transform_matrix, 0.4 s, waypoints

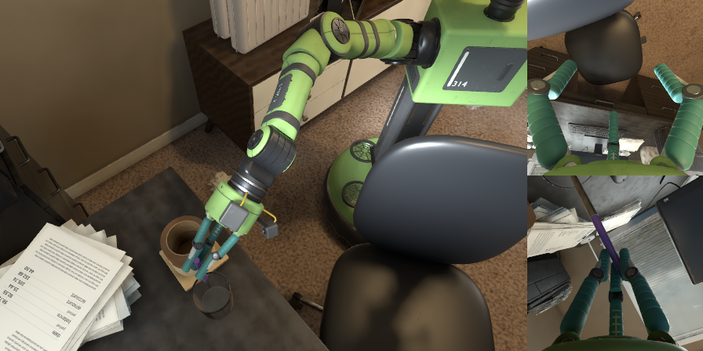R 681 -623 932, 71 -50 -50, 57 82 0, 15. L 536 -2 986, 0 0 -100, 0 100 0, 102. Camera 854 -490 1469, -56 -6 -83, -8 100 -1
right matrix: -0.408 0.574 0.710 0.681 0.286 0.819 -0.497 -0.623 -0.867 0.000 -0.498 0.932; gripper: 0.015
left matrix: -1.000 -0.002 -0.001 0.536 -0.002 1.000 -0.001 -0.002 0.001 -0.001 -1.000 0.986; gripper: 0.102

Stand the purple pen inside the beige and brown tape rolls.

right matrix: -0.372 0.662 0.650 0.611 0.330 0.749 -0.574 -0.673 -0.867 0.001 -0.498 0.956; gripper: 0.000
left matrix: -1.000 -0.002 0.000 0.536 -0.002 1.000 -0.001 -0.002 0.000 -0.001 -1.000 0.986
